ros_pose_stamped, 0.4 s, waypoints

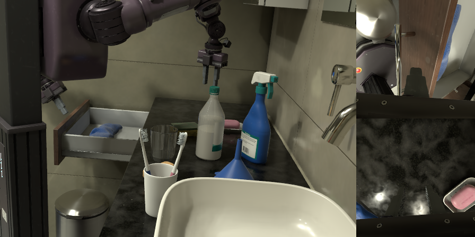R 598 -76 290, 6 6 -100, 25 -97 -5, 36. L 190 372 100, 34 -52 -78, 60 -52 61, 0. Base. Camera -473 -1199 604, 61 74 -29, 78 -62 7
right_pose: {position: {x: 0.5978, y: -0.0761, z: 0.2902}, orientation: {x: -0.991, y: -0.125, z: -0.032, w: 0.027}}
right_gripper: {position: 0.0364}
left_pose: {position: {x: 0.1901, y: 0.3718, z: 0.1002}, orientation: {x: 0.871, y: 0.366, z: 0.058, w: 0.323}}
left_gripper: {position: 0.0000}
base: {forward: 0.0000, left: 0.0000, turn_left: 0.000}

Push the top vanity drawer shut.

right_pose: {position: {x: 0.5983, y: -0.0766, z: 0.2900}, orientation: {x: -0.991, y: -0.125, z: -0.032, w: 0.028}}
left_pose: {position: {x: 0.1986, y: 0.3641, z: 0.0759}, orientation: {x: 0.869, y: 0.365, z: 0.063, w: 0.328}}
base: {forward: -0.0001, left: 0.0000, turn_left: 0.001}
